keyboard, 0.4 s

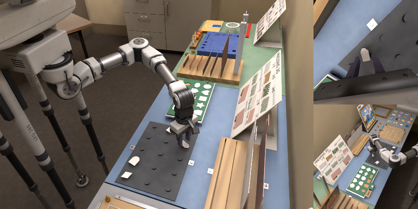R 59 750 675, 0 100 0, -79 0 -62, 35. Base. Camera 786, -5 63 78, 100 8 0

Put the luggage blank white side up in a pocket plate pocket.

> d1 f13 k1 q1
